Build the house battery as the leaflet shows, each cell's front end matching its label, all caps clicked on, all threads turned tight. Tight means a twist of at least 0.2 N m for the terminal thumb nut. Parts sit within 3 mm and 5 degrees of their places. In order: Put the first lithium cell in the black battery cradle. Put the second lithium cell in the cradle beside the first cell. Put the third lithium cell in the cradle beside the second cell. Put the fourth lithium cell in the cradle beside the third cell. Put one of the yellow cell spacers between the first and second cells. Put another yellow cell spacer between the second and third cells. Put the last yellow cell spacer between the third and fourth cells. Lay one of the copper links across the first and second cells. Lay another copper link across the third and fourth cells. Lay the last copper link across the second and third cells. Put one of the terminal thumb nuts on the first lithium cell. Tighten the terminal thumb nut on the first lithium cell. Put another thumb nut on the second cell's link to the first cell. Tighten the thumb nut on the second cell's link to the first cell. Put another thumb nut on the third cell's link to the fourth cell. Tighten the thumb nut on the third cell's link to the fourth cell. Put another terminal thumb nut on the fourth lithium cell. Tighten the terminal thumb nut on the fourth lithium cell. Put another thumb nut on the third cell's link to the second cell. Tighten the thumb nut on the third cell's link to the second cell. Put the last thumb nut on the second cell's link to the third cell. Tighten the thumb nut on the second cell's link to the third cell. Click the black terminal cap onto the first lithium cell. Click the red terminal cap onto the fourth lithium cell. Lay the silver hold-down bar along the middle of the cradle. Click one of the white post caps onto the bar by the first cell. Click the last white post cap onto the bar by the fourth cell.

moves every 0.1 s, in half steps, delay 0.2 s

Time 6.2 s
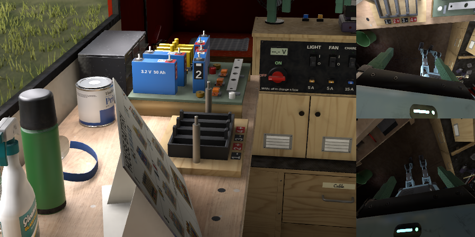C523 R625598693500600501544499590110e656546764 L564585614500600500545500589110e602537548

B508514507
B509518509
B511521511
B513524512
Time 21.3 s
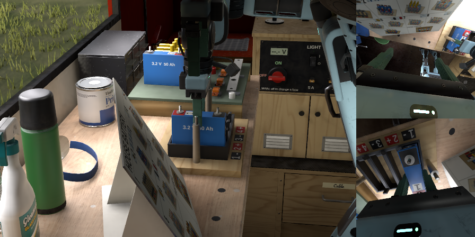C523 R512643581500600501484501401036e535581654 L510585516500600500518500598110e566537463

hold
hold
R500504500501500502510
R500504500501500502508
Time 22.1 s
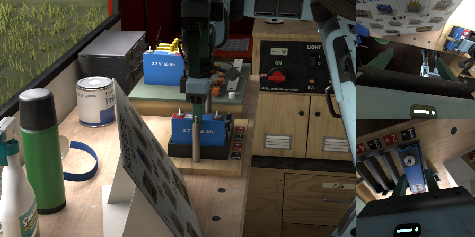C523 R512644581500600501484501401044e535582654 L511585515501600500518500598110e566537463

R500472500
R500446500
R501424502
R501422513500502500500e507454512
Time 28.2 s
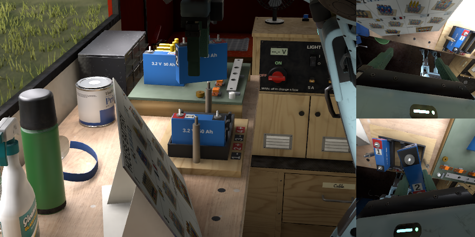C523 R515608615500600502481498598036e550553683 L510585516500600500518500598110e566537463

R496514443500528500500
R496536468500516500500
R499556485
R501556497
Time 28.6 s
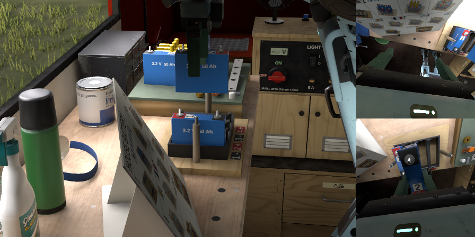C523 R515609596500600501513499599036e545550666 L510585515501600500518500598110e566537463

R498544501
R501530502
R503522501e497506499
R501514502e500500500
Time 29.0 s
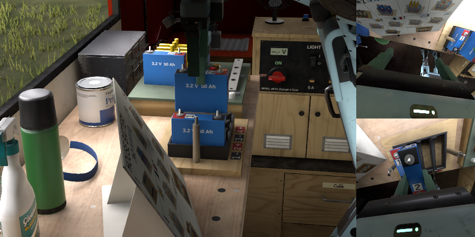C523 R514621594500600501516499599036e542556665 L510585516501600500518500598110e566537463

R500508500
R500504500
R500502500
hold
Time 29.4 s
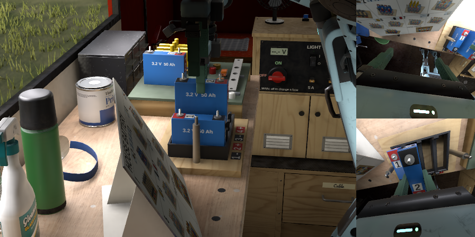C523 R514626594500600501516499599036e542557665 L510585515501600500518500598110e566537463

hold
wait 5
R501500502
R501508502
R501514502
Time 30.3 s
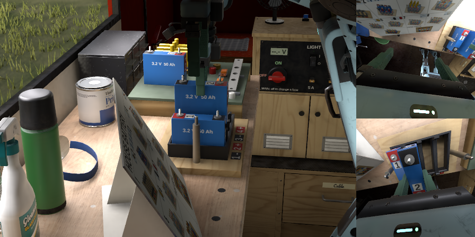C523 R514627594500600501516499599036e541558664 L510585516501600500518500598110e566537463

R502518499
R502528499
R500536500
R500540500
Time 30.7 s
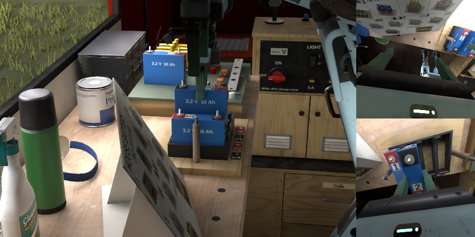C523 R514631594500600501516499599036e541560665 L510585516501600500518500598110e566537463

R500540500e494520497
R500534500e495514496
R500520500e498506496
R500506500e500502500
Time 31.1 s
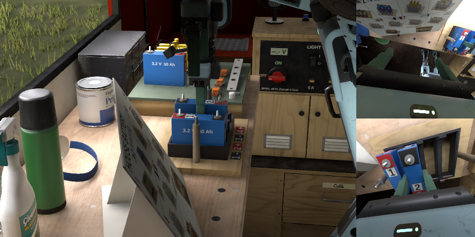C523 R514641594500600501516499599036e539565664 L511585516501600500518500598110e566537463

Re501500502
hold
hold
R500502500498500501510
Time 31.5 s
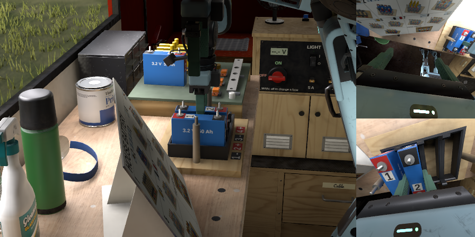C523 R514644594500600501516499599036e539567663 L511585515501600500518500598110e566537463

R500502500498500501508
hold
hold
R501498502
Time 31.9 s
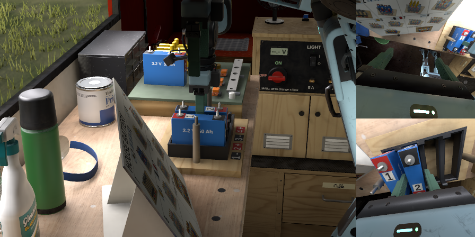C523 R514644594499600500516500599044e539567664 L511585515501600500518500598110e566536463

R501488502
R500470500
R500442500
R499420503e514456504
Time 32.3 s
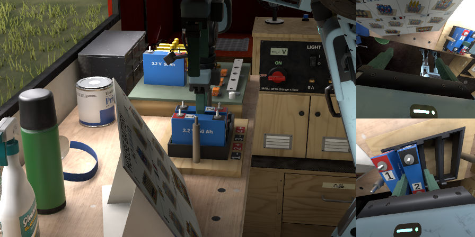C523 R514643594500600500516500599044e539566664 L511585516501600500518500598110e566537463

R495420523e521452521
R487432551502502499500e522468540
R477456586e528484567
R468478616500502500500
